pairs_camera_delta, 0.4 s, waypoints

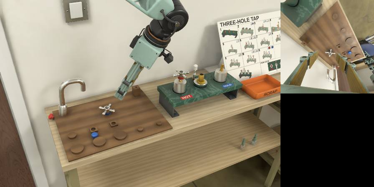R -55 -24 1058, -44 64 64, -35 53 -77, 84. Camera 720, 1 -82 -57

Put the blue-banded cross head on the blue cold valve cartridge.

position x=-54 y=+65 z=+38 rotation rx=+4.4 ry=-6.8 rz=+9.6
